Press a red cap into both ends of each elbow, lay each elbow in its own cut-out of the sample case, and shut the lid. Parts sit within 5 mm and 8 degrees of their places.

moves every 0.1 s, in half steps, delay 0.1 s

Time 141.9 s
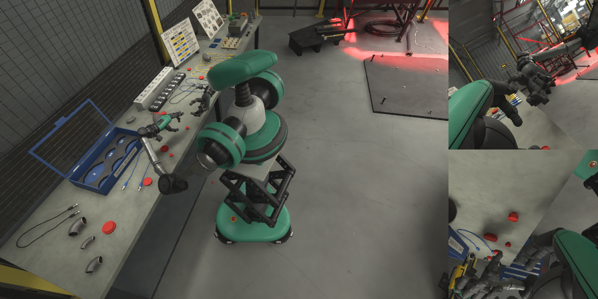C550 R431707506437474427504593463042t515518624i523575625m506575625r490540566l478539559e543708532 L412713479549576544459564435059t515481625i519382618m504433625r489383621l479461560e420706376

B506494507
B505495507
B504496506
B504497504
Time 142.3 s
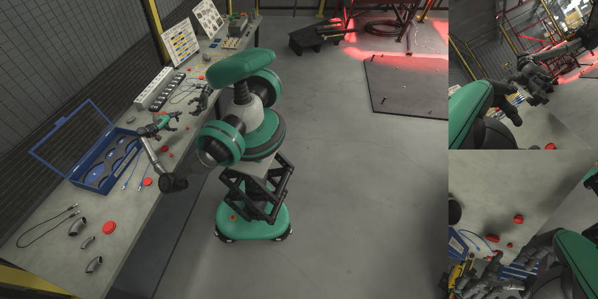C550 R429707508438474426505593463042t515518624i523575625m506575625r490540566l478539559e540708536 L410713480548576545460564434059t515481625i519381618m504433625r489383621l479461560e420706377

B503497503
B502498503
B502498502
hold
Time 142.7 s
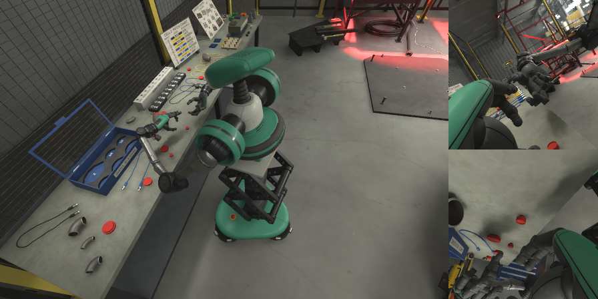C550 R427707508439474425505593463042t515518624i523575625m506575625r490540566l478539559e539708537 L409713480547576545461564434059t515481625i519381618m504433625r489383621l479461560e420706377

hold
B500500501
hold
hold
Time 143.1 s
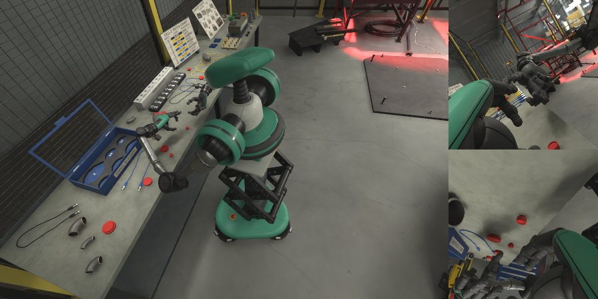C550 R427707508439474425505593464042t515518624i523575625m506575625r490540566l478539559e539708538 L409713480547576545461564434059t515481625i519381618m504433625r489383621l479461560e420706377

B501499501
B502498502
B502498502
B502499502
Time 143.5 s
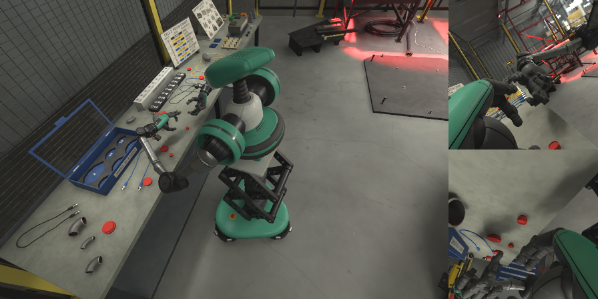C550 R427707509439474425506593463042t515518624i523575625m506575625r490540566l478539559e538708539 L409713481547576545461564434059t515481625i519381618m504433625r489383621l479461560e420706378

B502499503
B502498503
B502497503
B503497503
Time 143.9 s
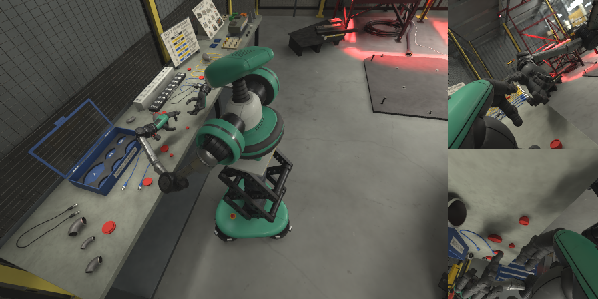C550 R426707509440474425506593464042t515518624i523575625m506575625r490540566l478539559e537708540 L408713481547575546462564433059t515481625i519381618m504433625r489383621l479461560e420706378

B503497503
B503497504
B503497504
B504497504
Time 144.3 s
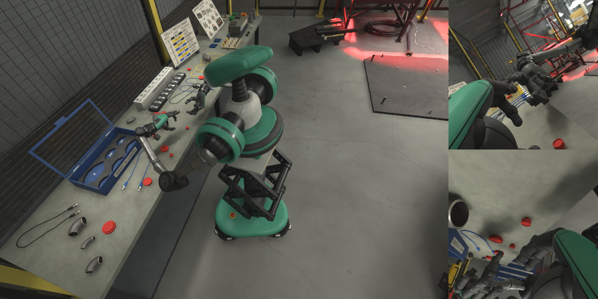C550 R424707510440474424506593464042t515518624i523575625m506575625r490540566l478539559e535708542 L407713481546576546463564433059t515481625i519381618m504433625r489383621l479461560e420706379

B504497504
B504497505
B504496505
B504496505
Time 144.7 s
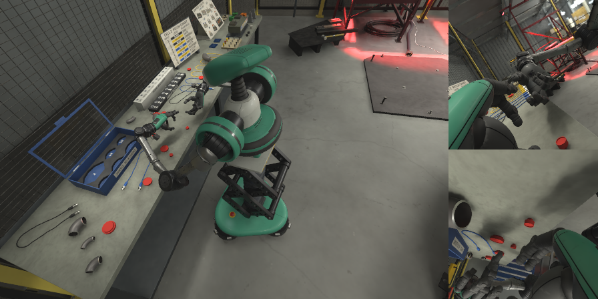C550 R422707511441474423507593464042t515518624i523575625m506575625r490540566l478539559e532708545 L405713482546576547464564432059t515481625i519381618m504433625r489383621l479461560e420706380

B504497504
B504497504
B504496505
B504496505
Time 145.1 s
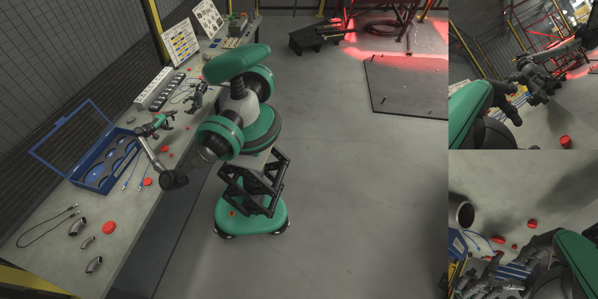C550 R420707511443474422507593464042t515518624i523575625m506575625r490540566l478539559e530708547 L404713483545575548465564432059t515481625i519381618m504433625r489383621l479461560e420706381

B504496505
B504496505
B504496505
B504497505
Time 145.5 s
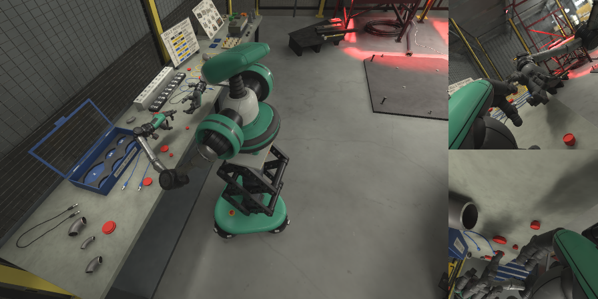C550 R419707513444474421508593464042t515518624i523575625m506575625r490540566l478539559e528708549 L402713484544576548466564431059t515481625i519381618m504433625r489383620l479461560e420706382

B504497505
B504496504
B504496504
B503497504
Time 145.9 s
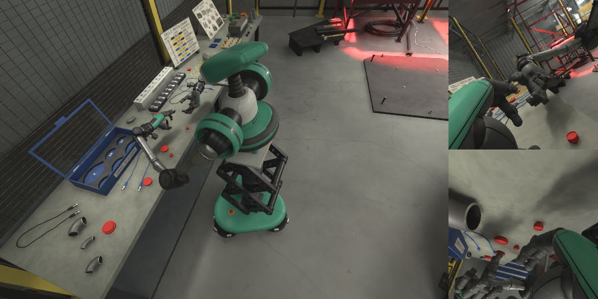C550 R417707513445474421508593464042t515518624i523575625m506575625r490540566l478539559e525708552 L401713484544576549466564431059t515481625i519381618m504433625r489383620l479461560e420706382

B503497504
B503497504
B503497504
B503498503
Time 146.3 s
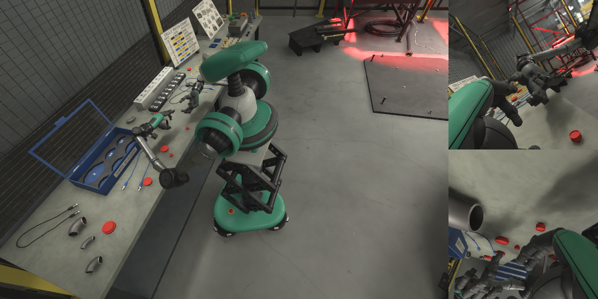C550 R415707514446474420509593464042t515518624i523575625m506575625r490540566l478539559e524708553 L400713484543576549467564431059t515481625i519381618m504433625r489383620l479461560e420706383

B503498503
B502498503
B502498503
B502498502
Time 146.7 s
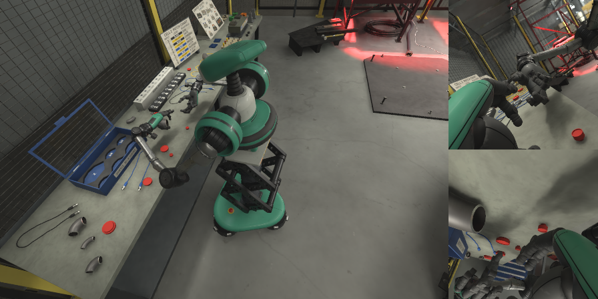C550 R414707514446474420509593464042t515518624i523575625m506575625r490540566l478539559e522708555 L399713485543576550468564430059t515481625i519381618m504433625r489383620l479461560e420706383

B502498502
hold
B501499501
hold
